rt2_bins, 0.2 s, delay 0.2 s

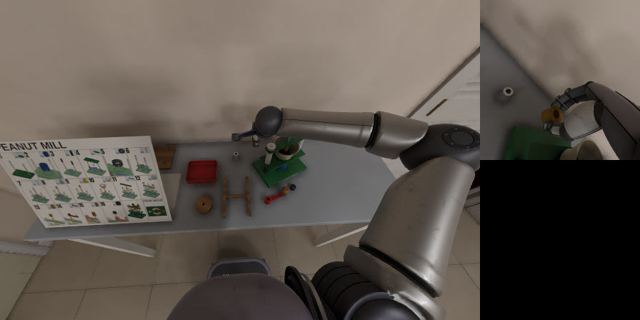R 518 -91 140, -1 -1 -100, 100 -5 0, 19, tips 13 23 104, 20 55 105, 6 54 105, -9 36 47. Base. Head -4 54. Camera 124 -7 574, 59 -4 -81, -7 -100 0

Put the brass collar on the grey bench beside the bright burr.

0 123 138 101 128 129 110 242 128 128 128 128 128 128 128 128 128 128 128 128 128 128 128 128 128
